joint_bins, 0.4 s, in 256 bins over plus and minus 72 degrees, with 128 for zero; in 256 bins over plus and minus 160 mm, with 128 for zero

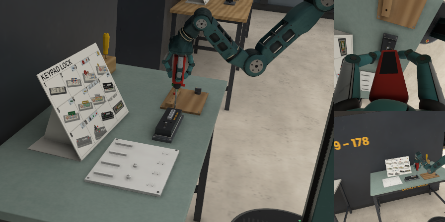R joints -23 34 99 -23 -99 -152, 547 154 179, 0 2 -100, -96 27 1, 41, tips 0 -30 151, 26 15 151, -23 13 151. Torso joints 725. Base. Camera 276 1752 744, 17 -90 -40, -97 -22 9

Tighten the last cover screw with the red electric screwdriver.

128 128 128 128 127 128 45 128 128 128 129 128 129 128 128 128 128 128 128 128
